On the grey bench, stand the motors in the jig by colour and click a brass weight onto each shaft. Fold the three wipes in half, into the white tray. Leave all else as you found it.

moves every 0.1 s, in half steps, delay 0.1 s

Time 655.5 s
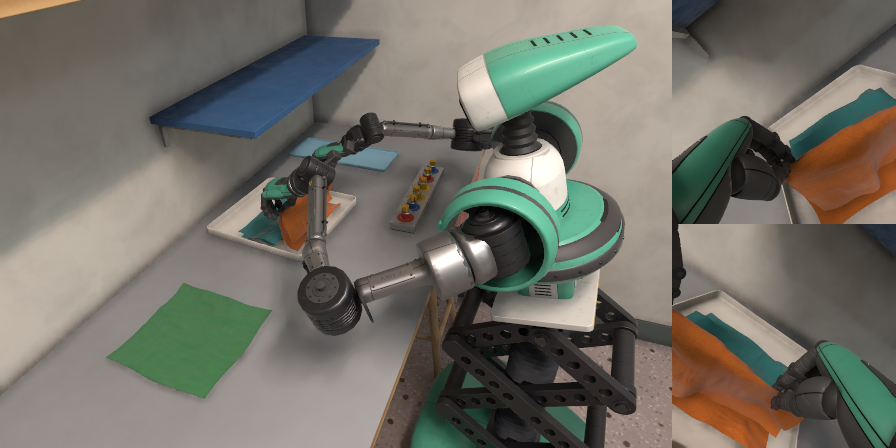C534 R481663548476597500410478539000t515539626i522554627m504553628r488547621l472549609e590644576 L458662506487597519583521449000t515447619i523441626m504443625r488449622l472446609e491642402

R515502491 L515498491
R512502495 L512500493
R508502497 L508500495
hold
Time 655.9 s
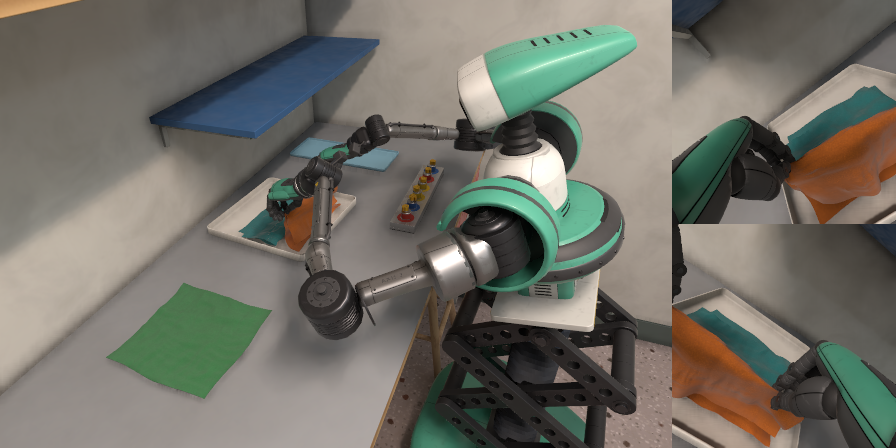C534 R484663547477597500410478539000t515539626i522554627m504553628r488547621l472549609e591645577 L461662505487597519583521449000t515447619i523441626m504443625r488449622l472446609e492642400

hold
hold
hold
hold
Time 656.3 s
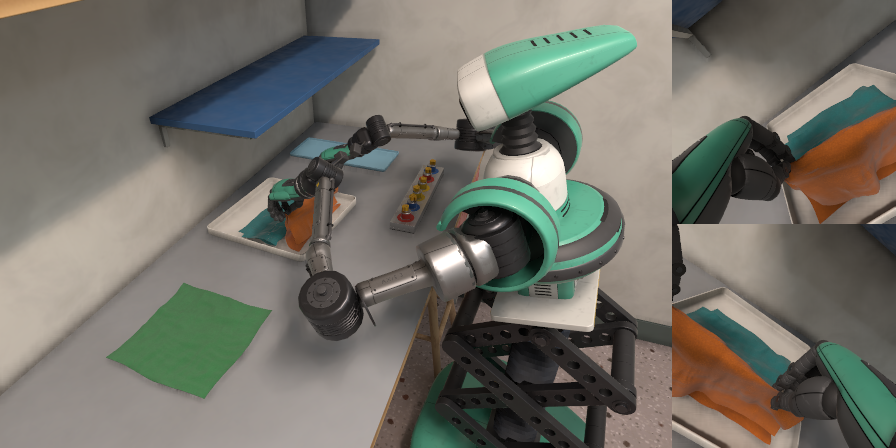C534 R484664546477597500410478539000t515539626i522554627m504553628r488547621l472549609e591645577 L461662505487597519583521449000t515447619i523441626m504443625r488449622l472446609e492642400

hold
R500500500 L502496500
R500502500500500498500 L502494500
R498504500 L502490500
R498506500 L502488500
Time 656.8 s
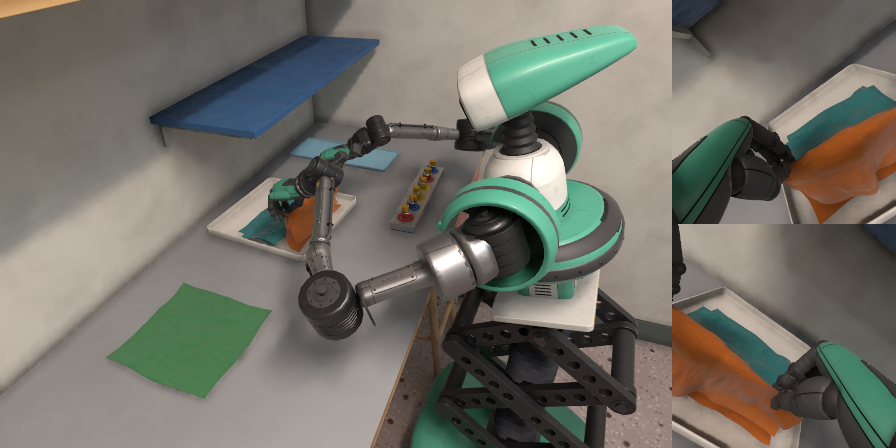C534 R484664546477597500410479539000t515539626i522554627m504553628r488547621l472549609e591645577 L461661505487597518583521449000t515447619i523441626m504443625r488449622l472446609e492642400

R498508500 L500488500
R496512500 L498492502
R494512502 L492498505
R492512505 L486506507
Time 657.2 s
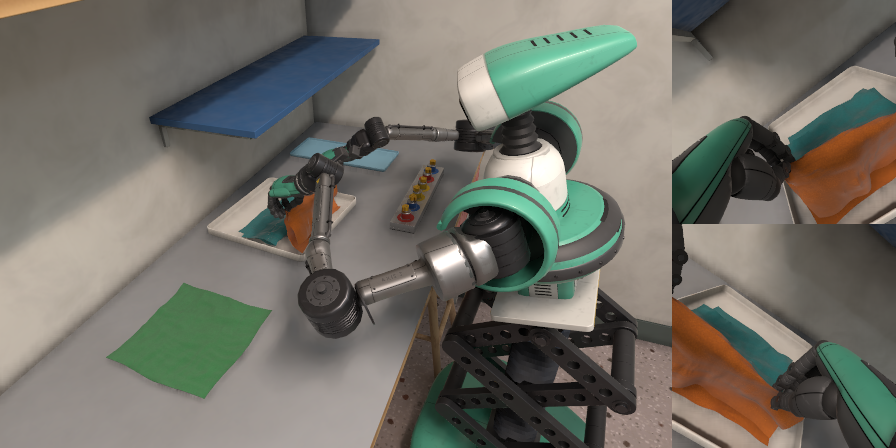C534 R483666546478597500410479539000t515539626i522554627m504553628r488547621l472549609e591646576 L461659505487597518583521449000t515447619i523441626m504443625r488449622l472446609e491641401

R490512507 L483510509
R488512507 L483514509
R487510509 L481514509
R487510509 L481516509
